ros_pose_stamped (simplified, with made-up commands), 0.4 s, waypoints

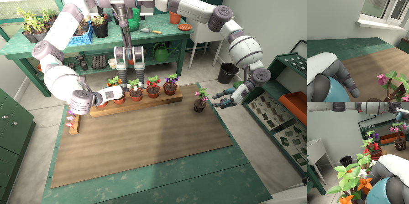R 566 24 159, -75 -12 -65, -16 99 0, 0, tips 22 46 153, 25 71 155, 9 56 78. L 607 602 110, -23 -73 -65, -95 30 1, 21, tips 21 -29 154, 22 -87 155, 9 -54 93. Base. Camera 1141 252 733, -64 -2 -76, -1 100 -1
right_pose: {position: {x: 0.5656, y: 0.0239, z: 0.1585}, orientation: {x: 0.074, y: -0.905, z: 0.032, w: 0.419}}
right_gripper: {position: 0.0000}
right_thumb: {thumb_x: 0.0215, thumb_y: 0.0457, thumb_z: 0.1532}
right_index: {index_x: 0.0248, index_y: 0.0710, index_z: 0.1551}
right_middle: {middle_x: 0.0085, middle_y: 0.0555, middle_z: 0.0784}
left_pose: {position: {x: 0.6069, y: 0.6019, z: 0.1097}, orientation: {x: 0.539, y: -0.730, z: 0.247, w: 0.340}}
left_gripper: {position: 0.0214}
left_thumb: {thumb_x: 0.0208, thumb_y: -0.0288, thumb_z: 0.1535}
left_index: {index_x: 0.0222, index_y: -0.0872, index_z: 0.1549}
left_middle: {middle_x: 0.0088, middle_y: -0.0540, middle_z: 0.0932}
base: {forward: 0.0000, left: 0.0000, turn_left: 0.000}

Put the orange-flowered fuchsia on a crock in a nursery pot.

right_pose: {position: {x: 0.5641, y: 0.0226, z: 0.1418}, orientation: {x: 0.048, y: -0.906, z: 0.025, w: 0.419}}
right_thumb: {thumb_x: 0.0255, thumb_y: 0.0547, thumb_z: 0.1502}
right_index: {index_x: 0.0261, index_y: 0.0616, index_z: 0.1522}
right_middle: {middle_x: 0.0086, middle_y: 0.0555, middle_z: 0.0783}
left_pose: {position: {x: 0.6068, y: 0.6017, z: 0.1095}, orientation: {x: 0.539, y: -0.730, z: 0.247, w: 0.340}}
left_gripper: {position: 0.0211}
left_thumb: {thumb_x: 0.0209, thumb_y: -0.0287, thumb_z: 0.1535}
left_index: {index_x: 0.0219, index_y: -0.0873, index_z: 0.1548}
left_middle: {middle_x: 0.0088, middle_y: -0.0540, middle_z: 0.0928}
